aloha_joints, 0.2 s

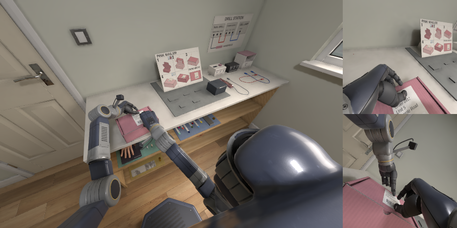R joints -86 -3 71 109 -28 -28 29, 556 -125 100, 72 3 -69, 69 3 72, 3, tips 15 34 125, 16 61 126, 6 43 74, -10 40 66, -22 39 59. L joints -25 51 13 54 23 -60 16, 651 -118 92, -9 -67 -74, -99 14 0, 6, tips 18 -30 123, 17 -60 123, 6 -43 73, -10 -40 65, -21 -39 58. Torso joints 510. Base. Head -31 46. Camera 100 -42 592, 60 -36 -72, -51 -86 0
[-0.432, 0.887, 0.222, 0.936, 0.396, -1.041, 0.277, 0.07, 0.018, -0.030, 0.123, 0.017, -0.060, 0.123, 0.006, -0.043, 0.073, -0.010, -0.040, 0.065, -0.021, -0.039, 0.058, -1.509, -0.046, 1.239, 1.895, -0.487, -0.486, 0.506, 0.03, 0.015, 0.034, 0.125, 0.016, 0.061, 0.126, 0.006, 0.043, 0.074, -0.010, 0.040, 0.066, -0.022, 0.039, 0.059, 0.510, 0.000, 0.000, 0.000, -0.541, 0.801]

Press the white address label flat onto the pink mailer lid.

[-0.431, 0.886, 0.221, 0.929, 0.391, -1.036, 0.276, 0.17, 0.014, -0.025, 0.124, 0.014, -0.071, 0.125, 0.006, -0.043, 0.074, -0.010, -0.040, 0.066, -0.021, -0.039, 0.060, -1.509, -0.039, 1.245, 1.886, -0.481, -0.483, 0.492, 0.17, 0.015, 0.020, 0.127, 0.016, 0.061, 0.125, 0.006, 0.043, 0.074, -0.010, 0.040, 0.067, -0.021, 0.039, 0.060, 0.509, 0.000, 0.000, 0.000, -0.540, 0.801]
